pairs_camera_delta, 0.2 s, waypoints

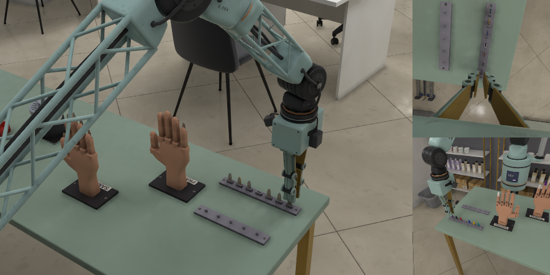R 227 142 1495, 2 83 56, 58 -46 67, 13. Camera 1869, -3 -83 -56

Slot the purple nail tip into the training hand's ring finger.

position x=-1 y=+8 z=+6 rotation rx=+0.4 ry=+0.4 rz=-0.4
